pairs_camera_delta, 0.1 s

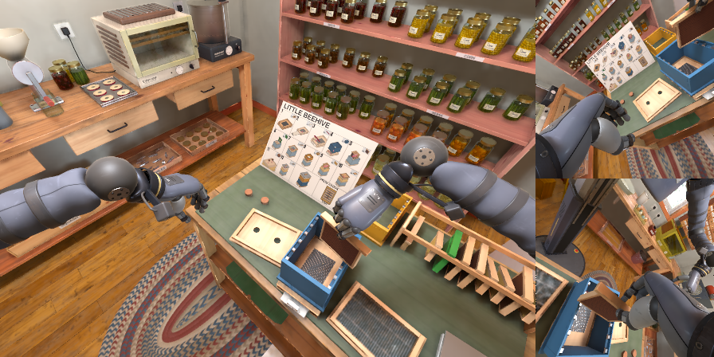R 177 119 558, -15 52 84, -79 45 -42, 5, tips 15 34 124, 16 62 125, 7 46 62, -10 43 56, -22 42 51. L -179 83 594, 0 69 72, -62 57 -54, 24, tips 15 -27 124, 21 -66 125, 4 -66 125, -12 -67 122, -28 -68 109. Base. Camera 1585, 0 -69 -72

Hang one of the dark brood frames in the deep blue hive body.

R: position x=-38 y=+17 z=+0 rotation rx=+0.0 ry=-6.3 rz=-6.0 grip=-5 thumb thumb_x=+1 thumb_y=+11 thumb_z=-3 index index_x=+2 index_y=-11 index_z=-3 middle middle_x=+0 middle_y=+0 middle_z=+0 ring ring_x=+0 ring_y=-1 ring_z=+0 little little_x=+0 little_y=+0 little_z=+0 | L: position x=+0 y=+0 z=+0 grip=-1 thumb thumb_x=+0 thumb_y=+0 thumb_z=+0 ring ring_x=+0 ring_y=+0 ring_z=+0 little little_x=+0 little_y=+0 little_z=+0 | base forward=+0 left=+0 turn_left=+0.0
